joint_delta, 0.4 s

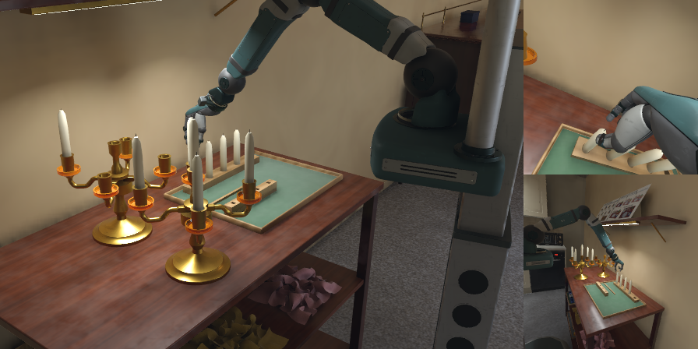R joints 12 54 90 -2 20, 714 -109 924, 10 19 -98, 89 -47 0, 16, tips 15 25 125, 15 69 126, 6 43 74. Torso joints 735. Base. Camera -34 1277 1503, 33 -86 -40, -93 -36 2

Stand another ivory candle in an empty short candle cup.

R501503498498499499t501500500i500500500m500500500 B500500500
